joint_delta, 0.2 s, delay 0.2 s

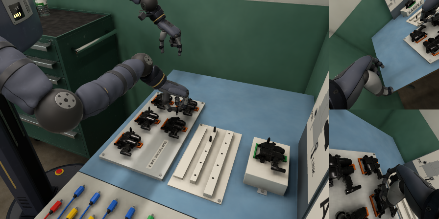R joints 48 20 -74 88 13 -70 55, 581 -44 37, 10 -16 -98, 97 23 6, 0, tips 18 36 107, 21 54 109, 7 46 62, -10 44 55, -23 42 51. L joints 86 63 -110 98 70 -31 22, 567 298 122, 1 0 -100, -91 42 -1, 45, tips 15 -6 124, 15 -87 125, 6 -44 74, -10 -40 66, -22 -39 60. Torso joints 769. Base. Camera 533 -740 552, 0 81 -59, 100 -1 -2

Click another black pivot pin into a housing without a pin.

R496511489521475478501500t502512494i501488491m500500500r500501500l500500500 L500500500499501500499499t500500500i500500500m500500500r500500500l500500500 B500500500
